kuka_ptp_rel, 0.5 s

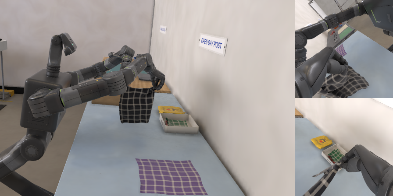R joints 117 -4 -84 56 84 -61 48, 602 184 295, 2 30 -95, 92 37 14, 0, tips 12 42 124, 22 51 126, 4 49 125, -13 47 122, -27 49 110. L joints 104 58 -62 101 133 -85 -37, 403 185 295, -1 -18 -98, 4 98 -18, 0, tips 15 -41 125, 21 -52 126, 4 -49 126, -13 -47 121, -28 -49 109. Torso joints 202. Base. Camera 358 -1380 674, 12 95 -28, 99 -10 10

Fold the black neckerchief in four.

R: PTP_REL {A1 -3.49, A2 4.83, A3 -1.60, A4 8.00, A5 -3.62, A6 2.71, A7 3.91}
L: PTP_REL {A1 -2.93, A2 -0.85, A3 -1.68, A4 4.17, A5 -4.24, A6 3.38, A7 1.15}
